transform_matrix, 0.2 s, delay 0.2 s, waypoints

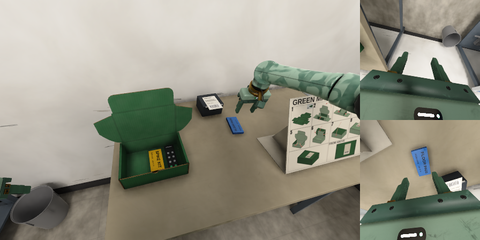R 594 -441 130, 21 -4 -98, 18 98 0, 60. L 419 402 133, 38 1 -92, 1 100 1, 60. Base. Camera 142 -20 570, 71 -17 -68, -24 -97 0
right matrix: -0.961 0.181 0.208 0.594 0.178 0.983 -0.036 -0.441 -0.211 0.002 -0.978 0.130; gripper: 0.060
left matrix: -0.924 0.008 0.382 0.419 0.012 1.000 0.009 0.402 -0.382 0.013 -0.924 0.133; gripper: 0.060
base: 0.000 0.000 0.000

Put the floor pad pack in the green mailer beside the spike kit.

right matrix: -0.961 0.182 0.206 0.618 0.179 0.983 -0.036 -0.439 -0.209 0.002 -0.978 0.042; gripper: 0.080
left matrix: -0.921 0.012 0.390 0.419 0.014 1.000 0.002 0.402 -0.390 0.008 -0.921 0.133
